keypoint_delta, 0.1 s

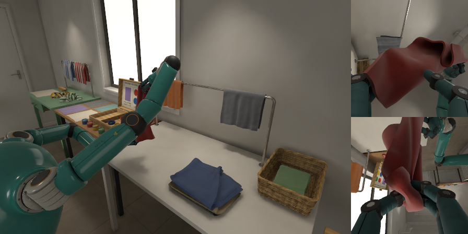R -148 217 963, -57 57 59, -72 0 -69, 0, tips 0 -7 142, 12 8 145, -12 12 147. L -220 467 976, 86 -46 21, -44 -89 -13, 51, tips 0 34 145, 12 -33 146, -12 -34 147. Base. Camera 695, 0 36 93, 100 0 0

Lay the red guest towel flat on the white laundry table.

R500500500500499500500499500t500523485i500479489m500475486 L501503500504507501497493499t500495500i500505500m500505500 B500500500
